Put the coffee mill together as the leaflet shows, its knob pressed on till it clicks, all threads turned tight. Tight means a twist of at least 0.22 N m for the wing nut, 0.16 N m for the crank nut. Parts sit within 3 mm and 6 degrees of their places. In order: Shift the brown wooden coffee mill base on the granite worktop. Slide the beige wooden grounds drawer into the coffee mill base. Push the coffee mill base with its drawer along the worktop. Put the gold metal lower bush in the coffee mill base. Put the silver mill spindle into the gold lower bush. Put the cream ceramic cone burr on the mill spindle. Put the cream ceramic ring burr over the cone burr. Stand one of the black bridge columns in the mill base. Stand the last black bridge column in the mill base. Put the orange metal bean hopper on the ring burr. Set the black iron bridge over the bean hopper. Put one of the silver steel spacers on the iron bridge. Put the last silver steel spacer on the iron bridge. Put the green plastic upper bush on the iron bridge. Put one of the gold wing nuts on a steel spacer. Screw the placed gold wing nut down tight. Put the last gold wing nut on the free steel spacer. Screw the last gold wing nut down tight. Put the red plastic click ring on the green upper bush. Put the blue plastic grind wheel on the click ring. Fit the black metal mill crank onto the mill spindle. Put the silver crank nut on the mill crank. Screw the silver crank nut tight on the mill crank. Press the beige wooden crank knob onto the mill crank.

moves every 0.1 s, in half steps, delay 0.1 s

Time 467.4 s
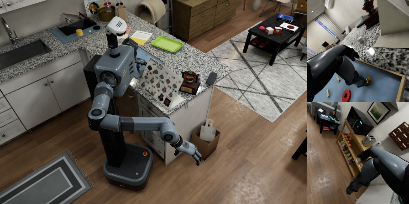C546 R536774417501600500597499476096t516487622i529606623m506607624r482607621e423725439 L464863718520598503403520489076t517499623i528407625m506407624r487460566e406790638

L490504500
L490504500
L490504500
L487504500
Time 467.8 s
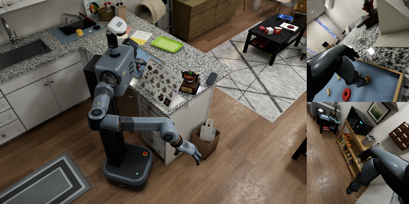C546 R536774417501600500597499476096t516487622i529606623m506607624r482607621e423725439 L462863717520598503403520489075t517499623i528407625m506407624r487460566e405790638

L488502498
L493498499t501501501
L496490502
L497486500
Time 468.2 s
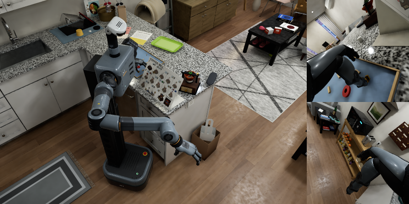C546 R536774417501600500597499476096t516487622i529606623m506607624r482607621e423725439 L460863717520598503403520489076t517500624i528407625m506407624r487460566e405790637

L496484499t500499499
L496484499
L496486499
L486486499
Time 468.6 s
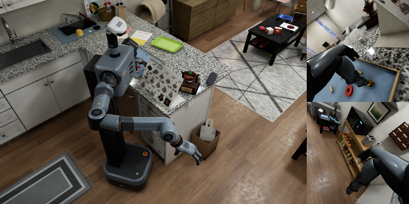C546 R536774417501600500597499476096t516487622i529606623m506607624r482607621e423725439 L459860717520598503403520489076t517499624i528407625m506407624r487460566e403789637

L474484497
L470484496
L471484497
L481490498
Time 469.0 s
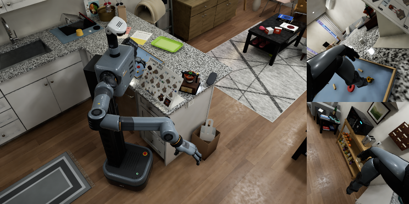C546 R536774417501600500597499476096t516487622i529606623m506607624r482607621e423725439 L455856717520598503403520489076t517499623i528407625m506407624r487460566e401787635

hold
hold
hold
hold
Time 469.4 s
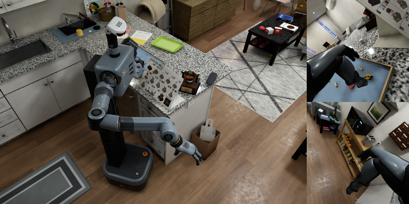C546 R536774417501600500597499476096t516487622i529606623m506607624r482607621e423725439 L452855716520598503403521489076t517499623i528407625m506407624r487460566e400786634

L498496506500506503500t499495500i500503500m500503500
L496494512499512504500t499490500i499509500m500509500
L493498518499518507500t500486500i499513500m500512500
L495504519500522510500t500487500i499512500m500512500
